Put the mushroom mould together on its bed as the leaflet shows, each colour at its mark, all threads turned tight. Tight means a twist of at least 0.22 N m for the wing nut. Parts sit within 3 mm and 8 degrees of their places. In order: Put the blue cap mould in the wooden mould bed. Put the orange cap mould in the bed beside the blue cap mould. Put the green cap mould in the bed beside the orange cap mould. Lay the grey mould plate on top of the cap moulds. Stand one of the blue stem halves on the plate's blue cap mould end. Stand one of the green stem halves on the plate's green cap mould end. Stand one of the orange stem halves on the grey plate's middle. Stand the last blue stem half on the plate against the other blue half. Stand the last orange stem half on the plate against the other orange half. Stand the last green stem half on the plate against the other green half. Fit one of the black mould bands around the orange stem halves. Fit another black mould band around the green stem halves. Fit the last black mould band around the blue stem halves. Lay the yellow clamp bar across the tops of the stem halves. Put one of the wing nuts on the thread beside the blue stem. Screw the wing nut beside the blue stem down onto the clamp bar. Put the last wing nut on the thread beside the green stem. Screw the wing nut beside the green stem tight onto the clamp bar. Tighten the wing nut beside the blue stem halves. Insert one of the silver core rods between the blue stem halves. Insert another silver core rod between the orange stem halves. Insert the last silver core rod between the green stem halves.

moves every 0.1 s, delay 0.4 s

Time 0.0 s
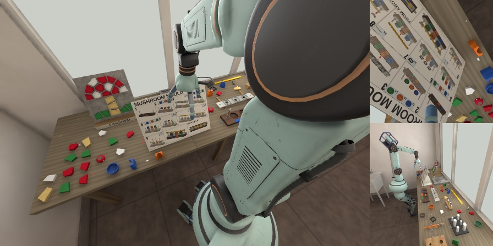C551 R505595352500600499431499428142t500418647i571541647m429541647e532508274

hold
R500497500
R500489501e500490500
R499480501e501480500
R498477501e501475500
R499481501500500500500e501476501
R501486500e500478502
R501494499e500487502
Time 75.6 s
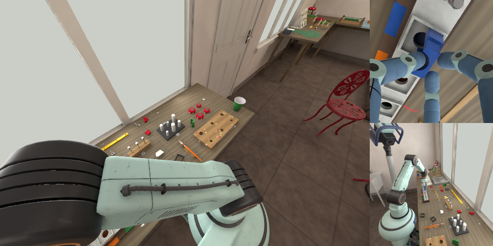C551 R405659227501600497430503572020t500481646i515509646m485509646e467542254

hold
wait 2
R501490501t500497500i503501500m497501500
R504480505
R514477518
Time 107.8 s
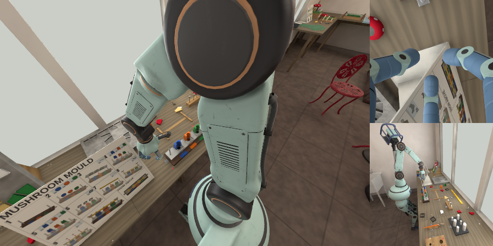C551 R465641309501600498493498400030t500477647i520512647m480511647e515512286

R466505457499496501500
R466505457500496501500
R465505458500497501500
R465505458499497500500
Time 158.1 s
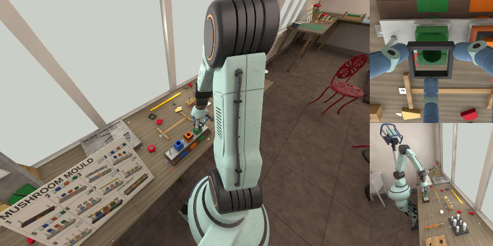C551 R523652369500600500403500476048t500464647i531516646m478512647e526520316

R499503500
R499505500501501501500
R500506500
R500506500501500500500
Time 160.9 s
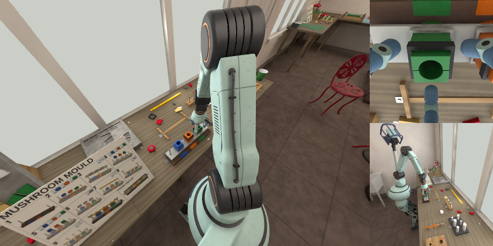C551 R523660369499600502403500476071t500455647i539521646m464521647e526524322

R499490500t500501500i499500500m501499499
R496479502500501500500
R485471508500506500500
R474470514500512500500
R465480518500515500500
R460493521499517501500
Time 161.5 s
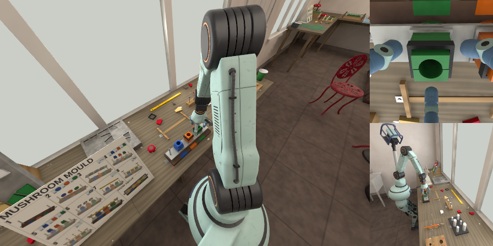C551 R523659368499600501403500476070t500457647i538521646m463522647e526523320

R459501522499518501500
R459504522500519501500
R459505521500518501500
R458505522500518501500
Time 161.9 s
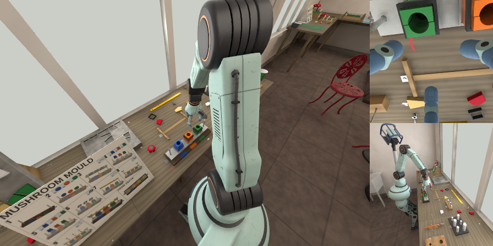C551 R513647374500600502400500491069t500457647i537521646m464521646e523520315

R459505522500518501500
R459505522500519501500
R459505522500518501500
R459505521500518501500
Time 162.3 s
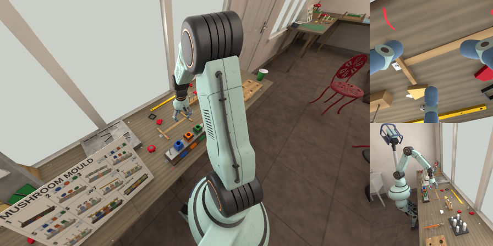C551 R494649383500600501402500518069t500457647i537521646m464521646e515527322

R459506521500518501500
R459506522500518500500
R459509522500518500500
R459513522500518501500
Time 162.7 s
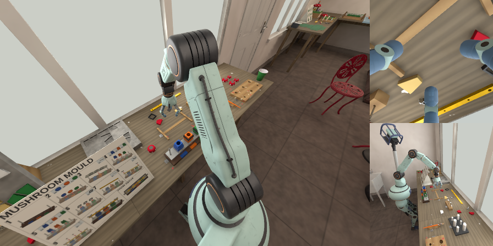C551 R476651392500600500410500544069t500457647i537521646m464521646e506536329

R460518521501518501500
R464521519501516501500
R471519515500513501500
R480514511500509501500
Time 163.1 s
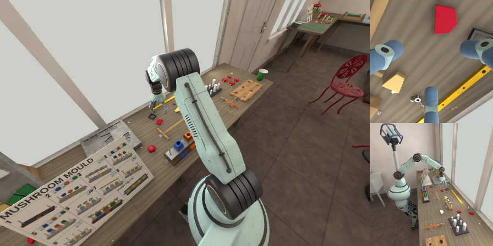C551 R458654402501600500426501567069t500457647i537521646m464521646e497549336

R490508506
hold
hold
hold
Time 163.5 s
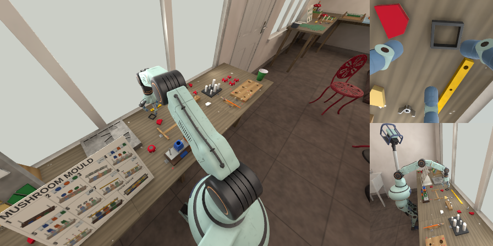C551 R443662409501600499444501583069t500457647i537521646m464521646e489569342

hold
R498507500
R497514499
R497519499
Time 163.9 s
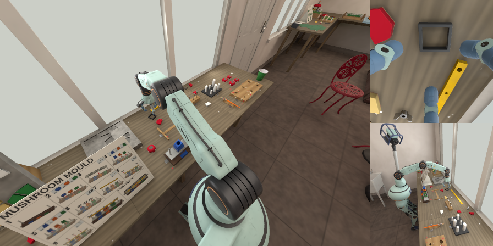C551 R440664411500600500447500585069t500457647i537521646m464521646e487573343

R497520499
R498520499
R499517499
R500515499
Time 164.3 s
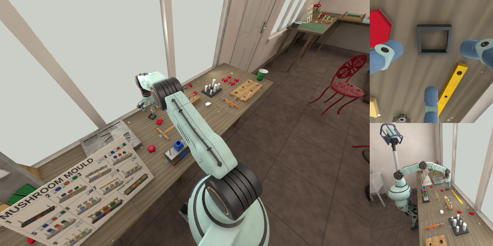C551 R440667411500600500447500585069t500457647i537521646m464521646e487575344

R500513500
R500508500
R500503500
hold
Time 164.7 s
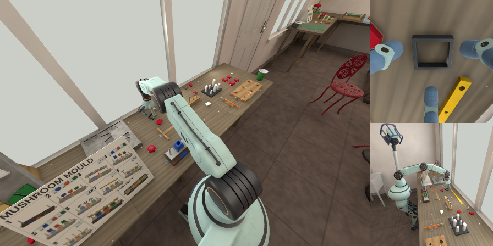C551 R439675410500600500447500585069t500457647i537521646m464521646e486580345

hold
Rt500509500i492496500m513493501
hold
Rm513493500
Ri497498500
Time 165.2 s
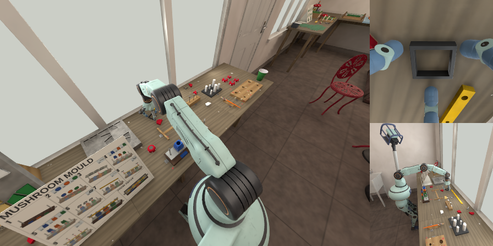C551 R439679410500600500447500585069t500457647i537521646m464521646e485582345

Rt500503500i496496500
Rt500504499i494494500m505497499
Rt500505499i492493499m507496499
Rt500506498i491492498m509494498
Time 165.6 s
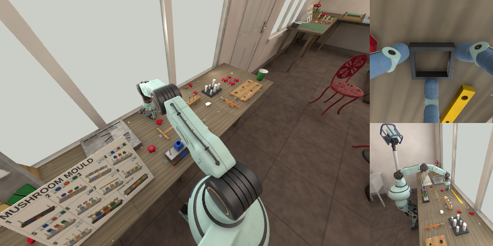C551 R439679410500600500447500585050t500465647i531519647m476514647e485582345

Rt500507498i490492497m510494497
Rt500509498i489492496m511494496
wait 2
R501491498
R503479495500498500500
R509467487500494500500
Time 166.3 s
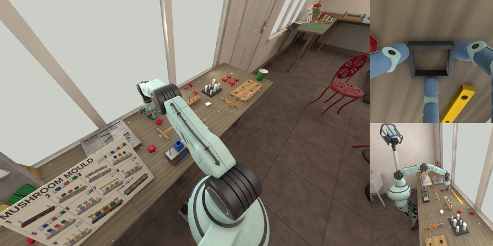C551 R439678410500600500447500585048t500465647i531516647m478512648e485582345

R515460480500490499500
R519458474500487499500
R522462470500485500500
R525470467500483500500
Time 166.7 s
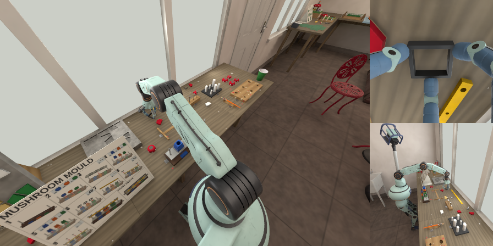C551 R440673408500600500445500583047t500465647i531516647m478512648e486577344

R526480464499482499500
R527489463499481499500
R527493463499481499500
R528495463499481499500
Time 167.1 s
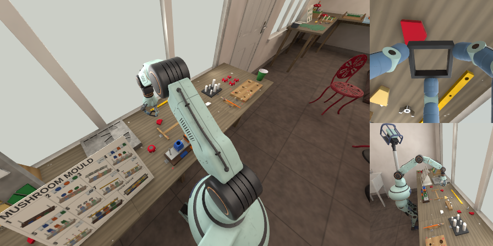C551 R449656397499600501429499570047t500465647i531516647m478512648e492553335

R528495463499481499500
R527495463500481500500
R527495463500482500500
R527495463499482499500
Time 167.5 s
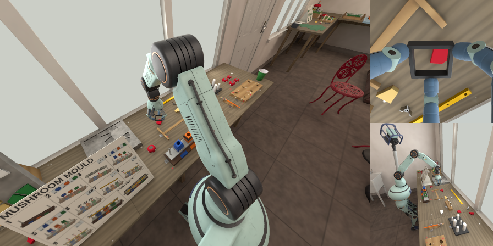C551 R461651381500600500412499548047t500465647i531516647m478512648e499536325

R527495462499481499500
R527496463499481499500
R526498464500482499500
R526502464500482499500
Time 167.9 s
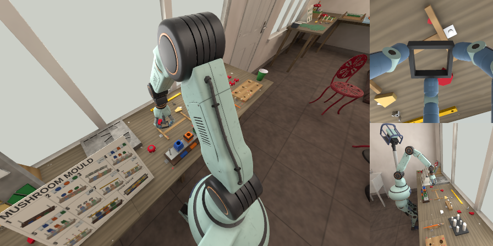C551 R473649365499600501402499521047t500465647i531516647m478512648e506525315

R524506466499483499500
R519510475499487500500
R512511484499492500500
R506508492500496499500
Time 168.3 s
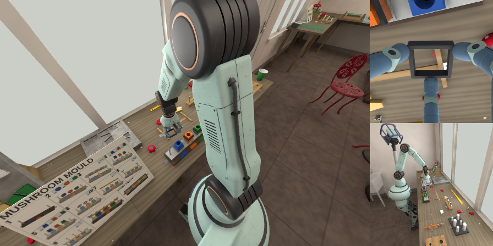C551 R485647349500600501400500493047t500465647i531516647m478512648e513517304

hold
R500501499
R500500500499500500500
hold
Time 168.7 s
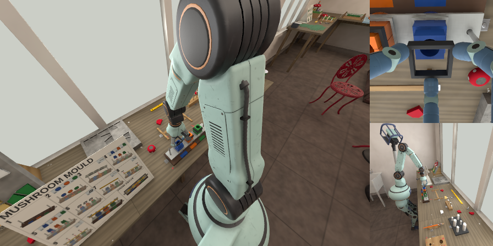C551 R492651339500600500403500476047t500465647i531516647m478512648e516515299

hold
R500501500
R501503500
R502504500500500501500
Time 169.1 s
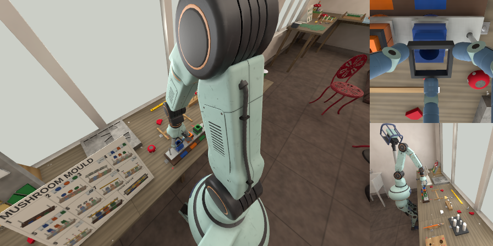C551 R492652339500600500403500475047t500465647i531516647m478512648e516515300

R502505500
R502505500
R501506500
R500506500
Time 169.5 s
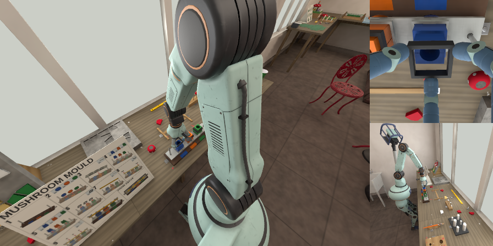C551 R493653339500600500403500475047t500465647i531516647m478512648e516515300

R500506500
R500505500
R500505500
R500506500
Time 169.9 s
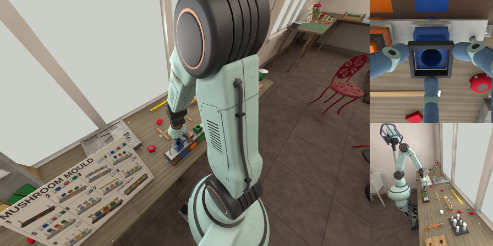C551 R493655339499600500403499475047t500465647i531516647m478512648e515516302

R500506500
R500506500
R500505500
R500504500
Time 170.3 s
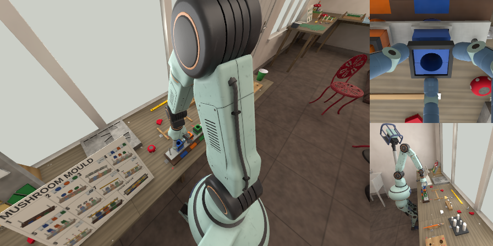C551 R493657339499600500403499475047t500465647i531516647m478512648e514517304

hold
hold
R500501500499501500500t500501500i499500500m500500499
Rm501500500
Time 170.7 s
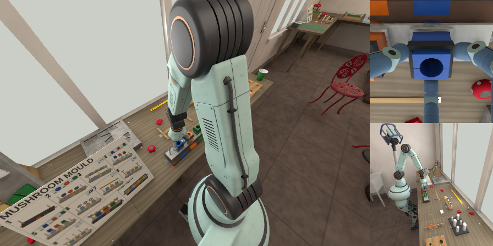C551 R493660339499600500403499475047t500465647i531516647m478512648e513519306

R500500500500500500500t500499500i501500500m499500500
Rt500497500i502501500m498501500
Rt500495500i504502500m496502500
Rt500489499i509505499m484509499
Rt500494499i505503499m486508499
